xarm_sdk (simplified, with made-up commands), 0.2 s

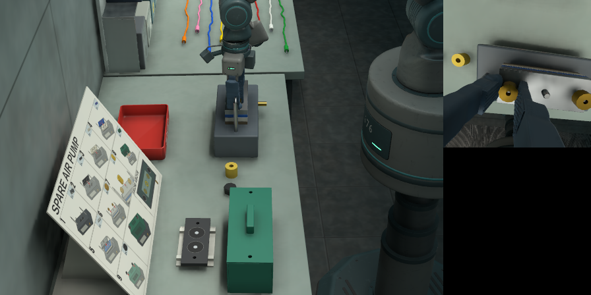R 492 -120 131, 0 0 -100, -48 -88 0, 23. Camera 965 1348 1146, -22 -77 -60, -95 30 -2
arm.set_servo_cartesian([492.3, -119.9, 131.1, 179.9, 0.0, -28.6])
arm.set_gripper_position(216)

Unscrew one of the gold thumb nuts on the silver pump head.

arm.set_servo_cartesian([491.8, -119.7, 131.7, 179.9, 0.1, -28.6])
arm.set_gripper_position(360)
